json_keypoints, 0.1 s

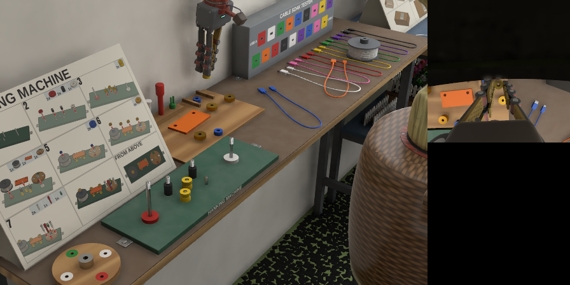R 698 -127 100, 16 0 -99, -5 -100 0, 19. Base. Camera -178 1136 761, 48 -71 -51, -83 -56 0
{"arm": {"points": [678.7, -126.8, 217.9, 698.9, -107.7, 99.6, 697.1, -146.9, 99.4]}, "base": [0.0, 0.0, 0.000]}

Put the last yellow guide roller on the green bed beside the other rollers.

{"arm": {"points": [654.1, -87.2, 229.4, 672.5, -77.2, 110.8, 672.4, -97.4, 110.9]}, "base": [0.1, -0.1, 0.000]}
